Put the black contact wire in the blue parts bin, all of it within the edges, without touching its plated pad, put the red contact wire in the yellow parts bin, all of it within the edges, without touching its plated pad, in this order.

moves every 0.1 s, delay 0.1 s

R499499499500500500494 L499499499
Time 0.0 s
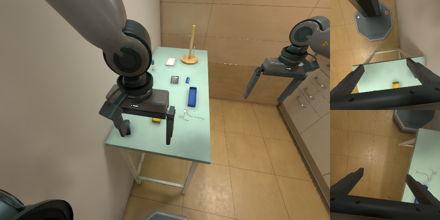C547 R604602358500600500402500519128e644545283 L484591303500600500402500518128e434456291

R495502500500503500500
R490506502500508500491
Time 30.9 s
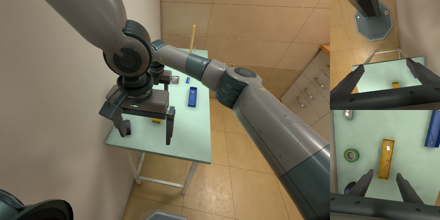C547 R492631388500600500598500478070e553564329 L487593306500600499402500518128e437458294

hold
hold
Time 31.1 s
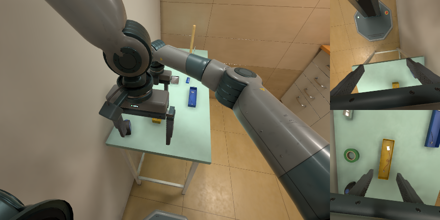C547 R492631388500600500598500478070e553564329 L487593306500600499402500518128e437458294

hold
hold
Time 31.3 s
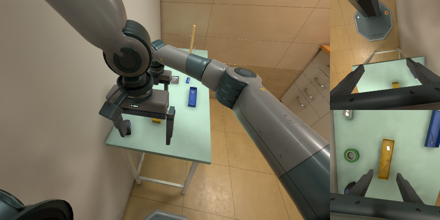C547 R492631388500600500598500478070e553564329 L487593306500600499402500518128e437458294

hold
hold
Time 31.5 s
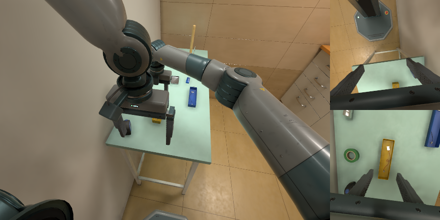C547 R492631388500600500598500478070e553564329 L487593306500600499402500518128e437458294

done
